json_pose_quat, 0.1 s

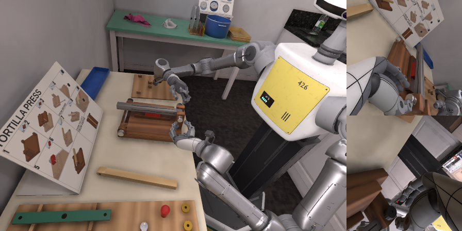R 400 -280 115, 25 97 1, -89 23 -39, 33, tips 15 28 134, 25 77 135, 6 76 135, -11 43 70. L 459 -114 118, -29 -95 -8, -86 22 46, 25, tips 16 -32 133, 25 -73 135, 6 -73 134, -11 -44 70. Base. Camera 751 352 663, -34 -65 -68, -93 33 15
{"right": {"position": [0.400, -0.280, 0.115], "rotation": [0.637, -0.534, 0.459, 0.315], "gripper": 0.033, "thumb": [0.015, 0.028, 0.134], "index": [0.025, 0.077, 0.135], "middle": [0.006, 0.076, 0.135], "ring": [-0.011, 0.043, 0.070]}, "left": {"position": [0.459, -0.114, 0.118], "rotation": [0.627, 0.565, -0.467, 0.262], "gripper": 0.025, "thumb": [0.016, -0.032, 0.133], "index": [0.025, -0.073, 0.135], "middle": [0.006, -0.073, 0.134], "ring": [-0.011, -0.044, 0.070]}, "base": [0.000, 0.000, 0.000]}

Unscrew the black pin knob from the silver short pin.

{"right": {"position": [0.408, -0.269, 0.107], "rotation": [0.637, -0.534, 0.459, 0.314], "gripper": 0.037, "thumb": [0.015, 0.025, 0.134], "middle": [0.007, 0.077, 0.135], "ring": [-0.011, 0.043, 0.071]}, "left": {"position": [0.456, -0.127, 0.110], "rotation": [0.627, 0.566, -0.467, 0.263], "gripper": 0.033, "thumb": [0.014, -0.026, 0.134], "index": [0.025, -0.076, 0.135], "middle": [0.006, -0.076, 0.136], "ring": [-0.011, -0.044, 0.071]}}
